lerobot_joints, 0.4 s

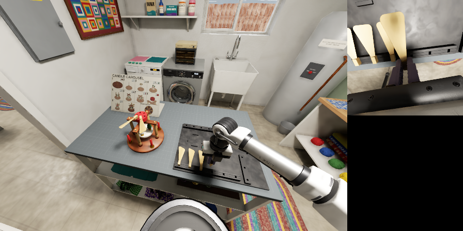R joints 86 94 -88 137 -85 89 46, 551 -99 918, -2 0 -100, 10 -100 0, 11. Torso joints 642. Base. Camera 252 18 1441, 73 16 -66, 21 -98 0
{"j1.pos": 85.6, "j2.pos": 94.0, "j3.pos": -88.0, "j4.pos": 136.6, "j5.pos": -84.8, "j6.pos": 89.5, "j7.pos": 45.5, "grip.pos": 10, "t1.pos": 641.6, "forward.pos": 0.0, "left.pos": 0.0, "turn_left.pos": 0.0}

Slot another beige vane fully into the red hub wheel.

{"j1.pos": 67.4, "j2.pos": 98.4, "j3.pos": -81.4, "j4.pos": 131.6, "j5.pos": -77.6, "j6.pos": 92.4, "j7.pos": 41.2, "grip.pos": 0, "t1.pos": 641.8, "forward.pos": 0.0, "left.pos": 0.0, "turn_left.pos": 0.0}
